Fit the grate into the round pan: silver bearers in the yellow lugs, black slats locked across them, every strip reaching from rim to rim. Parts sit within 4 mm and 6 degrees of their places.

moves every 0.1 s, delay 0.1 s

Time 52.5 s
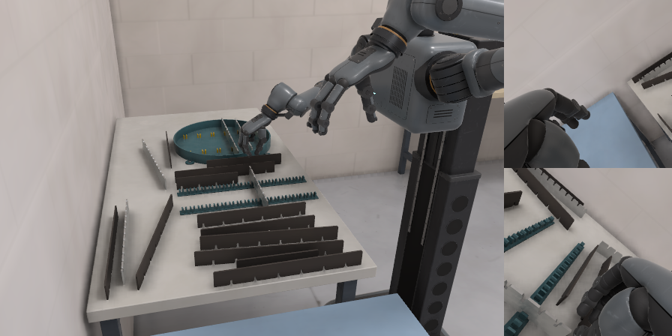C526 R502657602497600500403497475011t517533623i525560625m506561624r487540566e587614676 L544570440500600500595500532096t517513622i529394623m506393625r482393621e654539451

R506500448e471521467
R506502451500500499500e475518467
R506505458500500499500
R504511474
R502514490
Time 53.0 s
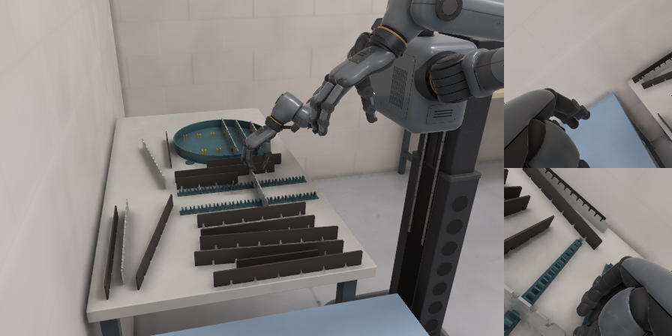C526 R505659573499600502403500475011t517533623i525560625m506561624r487540566e574626658 L543570440500600500595500532096t517513622i529394623m506393625r482393621e654538451

R501510499
R500503501
hold
hold
R500505499
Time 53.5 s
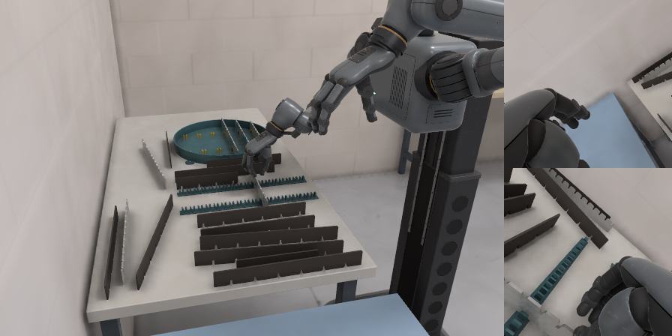C526 R505662572499600502403500475011t517533623i525560625m506561624r487540566e574627656 L544570441500600500595500532096t517513622i529394623m506393625r482393621e654538451

R501511499
R501513500
R500512501
R500510500
R500509500
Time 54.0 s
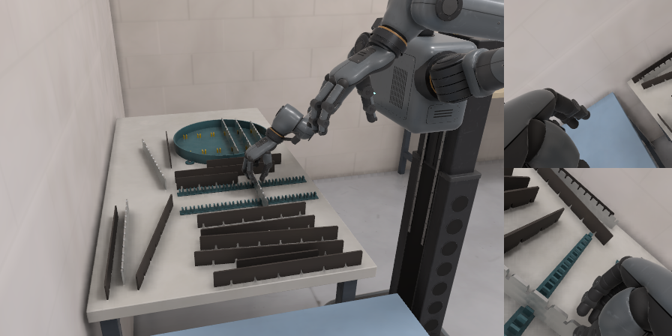C526 R505668572499600502403500475011t517533623i525560625m506561624r487540566e575628656 L544570440500600500595500532096t517513622i529394623m506393625r482393621e654538451

R500508500
R500507500
R500505501
hold
hold
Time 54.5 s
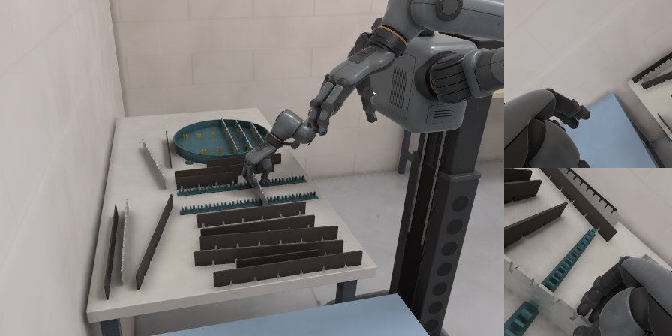C526 R505671572499600502403500475011t517533623i525560625m506561624r487540566e576629655 L544570440500600500595500532096t517513622i529394623m506393625r482393621e654538451

hold
Rt500504500i500495500m500496500
hold
Rt500504500i500495500m500495500
Rt500504500i499495500m500495500
Rt500504500i500499500m500495500
Rt501504499i500497499m500499499
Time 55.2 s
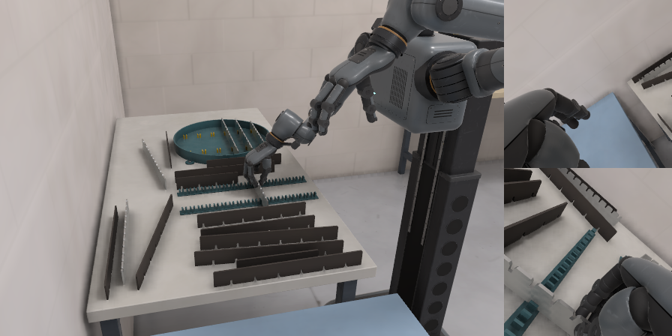C526 R505671572499600502403500475002t517537624i524555625m506555625r487540566e576629655 L544570440500600500595500532096t517513622i529394623m506393625r482393621e654538451

Rt502515494i499492496m500495496r500500498
Rt503524489i499487494m500490493r500500497
Rt503526488i499485494m500488494r500500497
Ri499485494m500488494r500500497
Rr500500497
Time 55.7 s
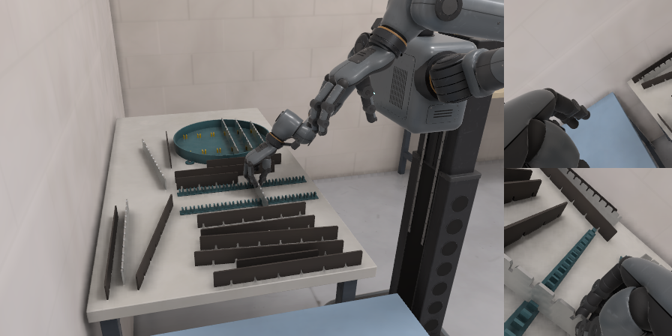C526 R505671572499600502403500475000t517540623i524555625m506554624r487540564e576629655 L543570440500600500595500532096t517513622i529394623m506393625r482393621e654539451

Rr500500497
Rr500500497
hold
R500498500r500501498
R500495500
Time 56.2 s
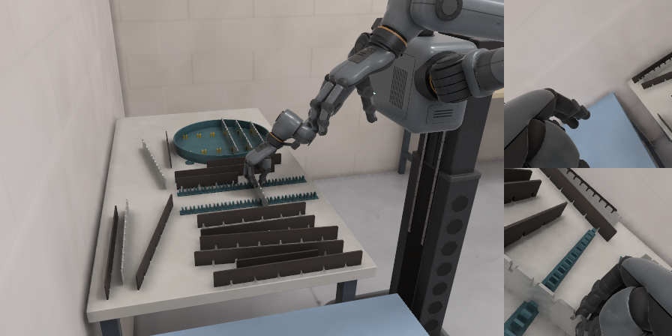C526 R505671572499600502403500475000t516539623i524554625m506554624r487540559e576629655 L543570440500600500595500532096t517513622i529394623m506393625r482393621e654538451

R500488500500499501500
R501481500499499502500r500501499
R501476501499499502500e495494506
R501475501500498502500
R500473500500498502500
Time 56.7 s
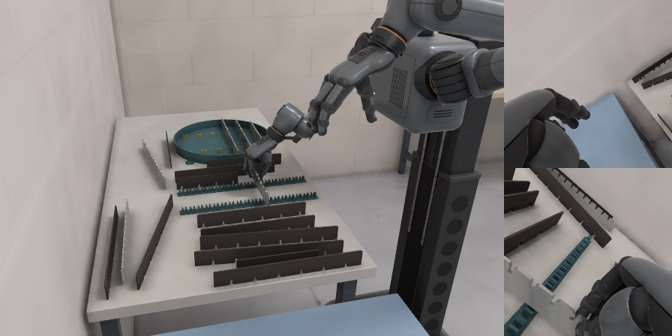C526 R506664572497600501404497474000t516539623i524554625m506554624r487542557e575628657 L543570440500600500595500532096t517513622i529394623m506393625r482393621e654539451

R500472500
R500472500
R500476500500500501500
R500483500
R501492500
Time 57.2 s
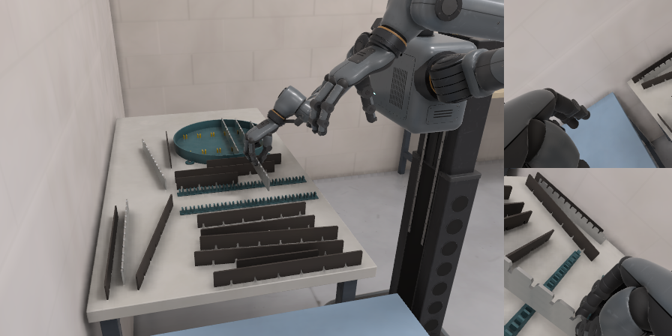C526 R505650572495600501404495472000t516539623i524554625m506554624r487542557e572625657 L543570440500600500595500532096t517513622i529394623m506393625r482393621e654539451

hold
hold
B501500500
B509500501
B524500502
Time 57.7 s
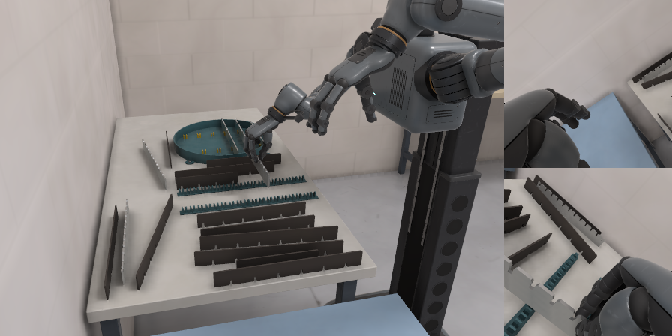C526 R505649572494600501404495472000t516539623i524554625m506554624r487542557e571625657 L543570440500600500595500532096t517513622i529394623m506393625r482393621e653539451

B538500506
R493502499 B545501510
B543501510
B534501508
B518501506
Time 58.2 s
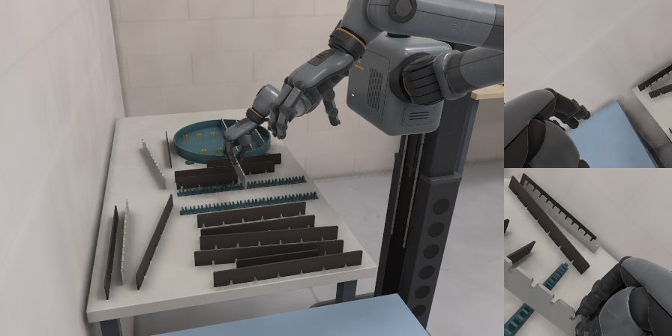C526 R488649569495600501404495472000t516539623i524554625m506554624r487542557e553625653 L525570437500600500595500531096t517513622i529394623m506393625r482393621e635539447

B504501509
B499501517
B499501530
L499501498 B500501545
R496501497 L496503496 B500501557
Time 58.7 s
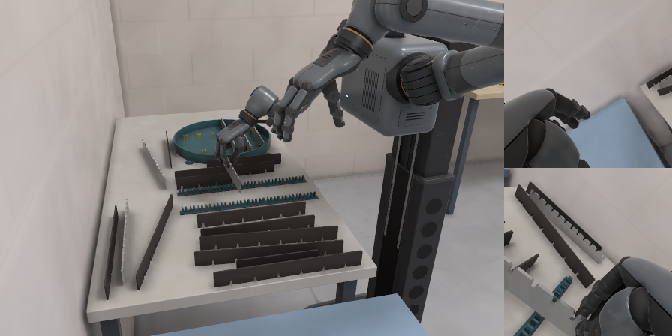C526 R483648560494600500406494467000t516539623i524554625m506554624r487542557e543625648 L529569431499600499593501537096t517513622i529394623m506393625r482393621e637539447

R499500497 B500501565
R503498499500499500500 L504499500 B500501570
B500501571
B500501569
B500501563
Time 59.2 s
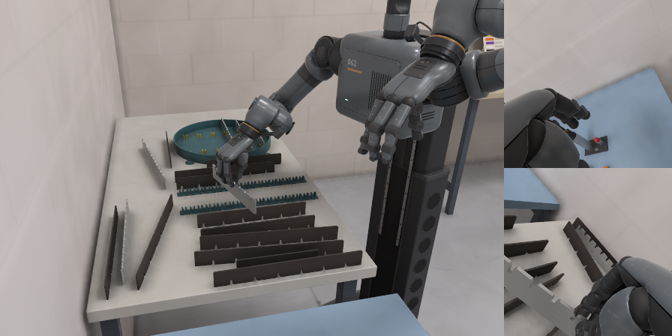C526 R488649528495600499417495444000t516539623i524554625m506554624r487542557e524625629 L564570414500600500581500559096t517513622i529394623m506393625r482393621e665539457

B501501554
B501501543
B500501529
R500498502 L500499501 B500501513
R499498503499501500500t505525488i499485493r500501499 L498499502
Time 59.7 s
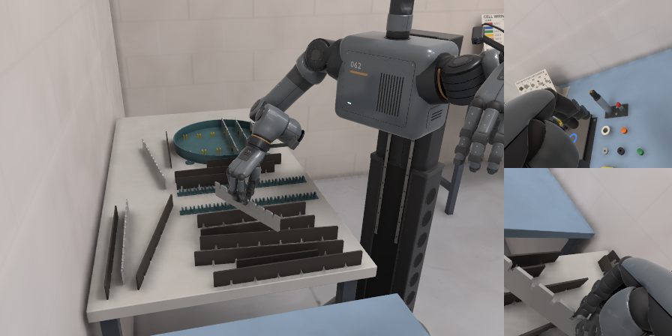C526 R496649505495600498429495429000t516539623i524554625m506554624r487542557e513625612 L592570407500600500568500573096t517513622i529394623m506393625r482393621e684539470

hold
R499500500
hold
hold
hold
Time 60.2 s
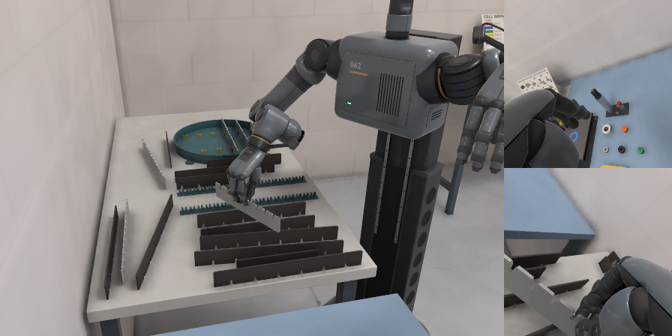C526 R496649505495600497429495430000t517540623i524554625m506554624r486543556e513625612 L592570408500600500568500573096t517513622i529394623m506393625r482393621e684539469

hold
hold
hold
R493499508500501500500 B500500500
R485499517500502500500
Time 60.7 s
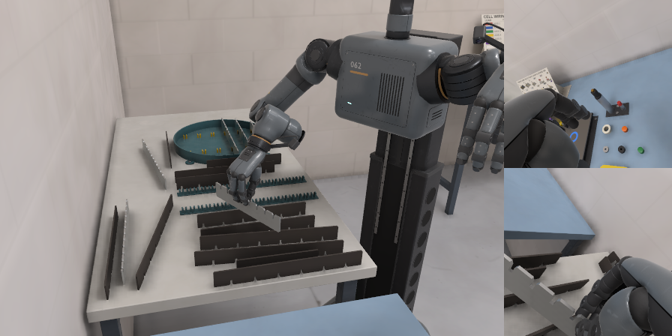C526 R496649505495600497429495430000t517540623i524554625m506554624r486543556e513625612 L592570408500600500568500573096t517513622i529394623m506393625r482393621e684539469

R476500528500503500500
R469501536500503500500
R465501541500504500500e506480538
R464500542500505501500e507478537
R465500542500505501500e509478535
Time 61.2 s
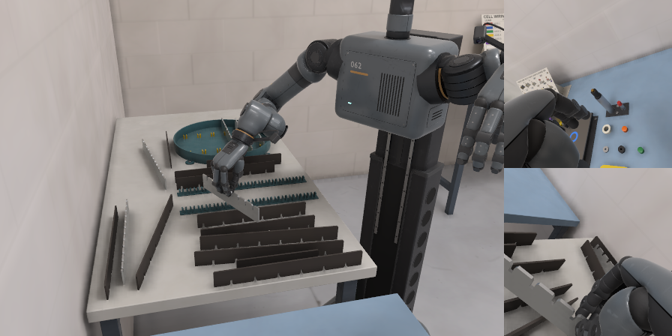C526 R482649521495600498425495434000t517540623i524554625m506554624r486543556e516619627 L592570408500600500568500573096t517513622i529394623m506393625r482393621e684539470

R467501542500504500500
R468501544500504500500
R468501545501505501500
R470501546501505501500
R472501547500505501500
